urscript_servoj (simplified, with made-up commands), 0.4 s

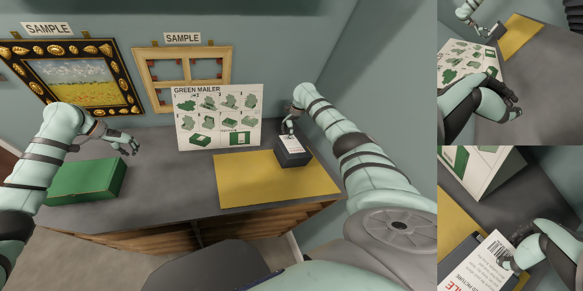R joints 50 59 -25 50 103 -119 42, 483 -508 87, -63 11 -77, 76 -13 -64, 20, tips 13 23 104, 17 55 105, 4 56 105. L joints 55 35 -22 71 118 -114 -22, 546 178 130, 0 4 -100, -1 100 4, 9, tips 13 -29 104, 18 -50 105, 3 -50 105. Torso joints 300. Base. Head -18 44. Camera 108 -27 568, 64 -22 -74, -31 -95 2
right: servoj([0.8675, 1.0230, -0.4374, 0.8807, 1.8044, -2.0763, 0.7280])
right: rq_move(191)
right: set_thumb([0.013, 0.023, 0.104])
right: set_index([0.017, 0.055, 0.105])
right: set_middle([0.004, 0.056, 0.105])
left: servoj([0.9599, 0.6088, -0.3799, 1.2454, 2.0555, -1.9908, -0.3857])
left: rq_move(227)
left: set_thumb([0.013, -0.029, 0.104])
left: set_index([0.018, -0.050, 0.105])
left: set_middle([0.003, -0.050, 0.105])
set_torso([0.300])
set_base([0.000, 0.000, 0.0000])
set_head([-0.3127, 0.7635])

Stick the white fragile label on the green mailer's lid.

right: servoj([0.8656, 1.0293, -0.4355, 0.8887, 1.8145, -2.0847, 0.7354])
right: rq_move(228)
right: set_thumb([0.013, 0.029, 0.105])
right: set_index([0.017, 0.048, 0.105])
right: set_middle([0.004, 0.048, 0.105])
set_base([0.000, 0.000, -0.0001])
